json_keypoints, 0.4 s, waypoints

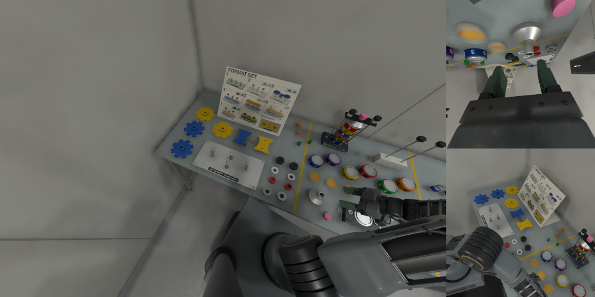R 405 -146 958, 4 71 -70, -100 5 -1, 58. Base. Camera -3 204 1600, 43 28 -86, 55 -83 0
{"arm": {"points": [400.9, -231.1, 1042.5, 444.2, -147.6, 958.4, 366.6, -144.0, 957.9]}, "base": [0.0, 0.0, 0.000]}

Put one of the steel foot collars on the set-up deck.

{"arm": {"points": [400.7, -231.9, 1042.4, 444.0, -148.5, 958.4, 366.3, -144.9, 957.9]}, "base": [-3.0, -0.2, 0.060]}
